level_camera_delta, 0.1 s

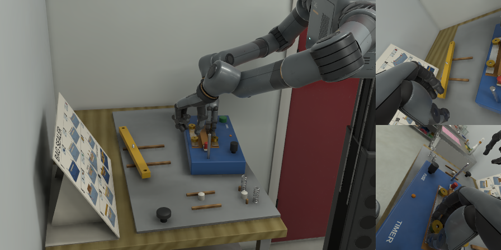R 110 753 1563, 0 100 0, -8 0 -100, 29, tips 17 24 124, 26 69 125, 6 69 125, -13 41 66. L 29 631 1279, 0 100 0, 84 0 -55, 28, tips 17 -24 124, 26 -69 124, 6 -69 124, -13 -40 67. Base. Camera 840, 1 44 90, 100 -3 0

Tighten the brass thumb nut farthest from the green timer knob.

R500495500500500500499t500500500i500501500m500500500r500499500 L500500500500500500499t500501500i500500500m500500500r500500500
